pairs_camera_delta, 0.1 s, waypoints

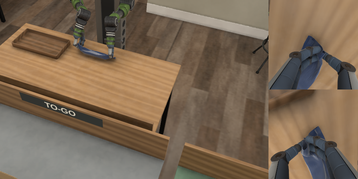R -390 -317 2049, -4 68 73, 55 -60 58, 0, tips 0 -23 143, 12 -10 142, -12 -9 142. L -165 -247 1996, -4 68 73, -4 73 -68, 0, tips 0 23 143, 12 9 142, -12 9 142. Base. Camera 1347, 4 -68 -73

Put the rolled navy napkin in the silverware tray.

R: position x=+0 y=-1 z=-1 rotation rx=-0.1 ry=+0.0 rz=+0.0 thumb thumb_x=+0 thumb_y=+11 thumb_z=-4 index index_x=+0 index_y=-6 index_z=-4 middle middle_x=+0 middle_y=-7 middle_z=-4 | L: position x=+0 y=-1 z=-1 thumb thumb_x=+0 thumb_y=-11 thumb_z=-3 index index_x=+0 index_y=+7 index_z=-4 middle middle_x=+0 middle_y=+6 middle_z=-4 | base forward=+0 left=+0 turn_left=+0.0
